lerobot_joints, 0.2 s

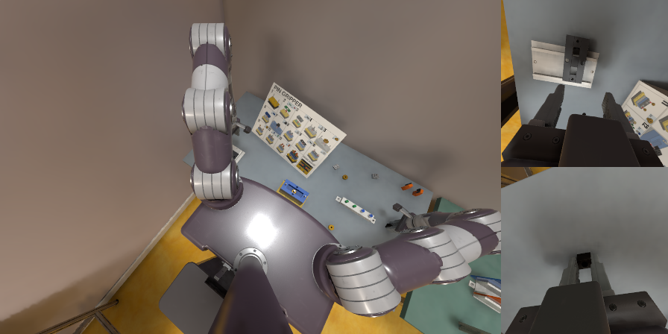R joints 38 88 -4 71 0 24 58, 426 -477 24, 0 0 -100, -99 12 0, 23. L joints 36 42 25 108 -1 4 55, 325 379 149, 1 1 -100, 100 -1 1, 65. Torso joints 921. Base. Camera -10 32 922, 31 22 -92, 57 -82 0
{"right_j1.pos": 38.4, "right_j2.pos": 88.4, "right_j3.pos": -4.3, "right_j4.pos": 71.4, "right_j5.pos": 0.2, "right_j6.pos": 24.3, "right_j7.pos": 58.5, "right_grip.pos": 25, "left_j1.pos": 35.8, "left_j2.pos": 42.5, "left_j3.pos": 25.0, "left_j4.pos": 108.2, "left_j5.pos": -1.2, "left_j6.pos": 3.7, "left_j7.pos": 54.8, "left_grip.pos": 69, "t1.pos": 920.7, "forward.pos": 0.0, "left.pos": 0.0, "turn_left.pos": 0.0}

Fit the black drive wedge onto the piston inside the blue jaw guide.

{"right_j1.pos": 38.1, "right_j2.pos": 86.8, "right_j3.pos": -3.8, "right_j4.pos": 73.3, "right_j5.pos": 0.2, "right_j6.pos": 23.4, "right_j7.pos": 58.8, "right_grip.pos": 0, "left_j1.pos": 35.8, "left_j2.pos": 42.5, "left_j3.pos": 25.0, "left_j4.pos": 108.2, "left_j5.pos": -1.2, "left_j6.pos": 3.7, "left_j7.pos": 54.7, "left_grip.pos": 69, "t1.pos": 920.9, "forward.pos": -0.1, "left.pos": 0.2, "turn_left.pos": 0.0}
